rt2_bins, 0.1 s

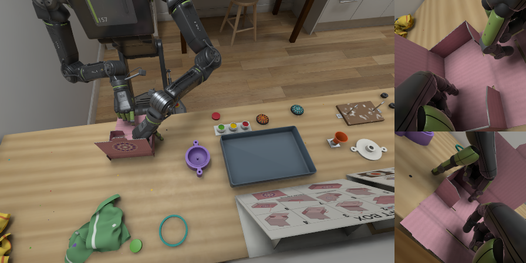R 383 0 9, 21 2 -98, 97 12 21, 36, tips 15 12 111, 15 82 113, 6 44 74, -10 40 66, -21 39 59. L 516 62 17, 15 8 -99, -25 97 5, 65, tips 15 9 124, 15 -99 126, 6 -43 74, -10 -40 66, -22 -39 60. Base. Camera 920 207 749, -51 7 -86, 14 99 0

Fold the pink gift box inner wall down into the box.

0 129 128 126 128 128 128 159 128 128 128 128 128 128 128 128 128 128 128 128 128 128 128 128 128 128 128 128 128 123 128 128 128 128 128 128 128 128 128 128 128 128 128 128 128 128 128 128
